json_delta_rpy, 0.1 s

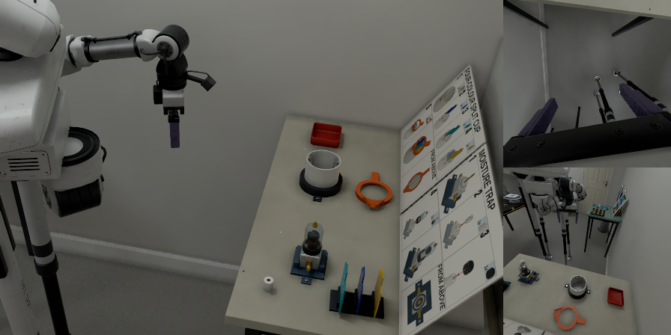R 455 218 243, 0 0 -100, 0 -100 0, 110. Base. Camera 448 -1012 1037, 13 79 -59, 99 -13 4

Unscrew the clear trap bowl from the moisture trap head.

{"base": {"forward": 10.8, "left": 19.1, "turn_left": -1.3}}
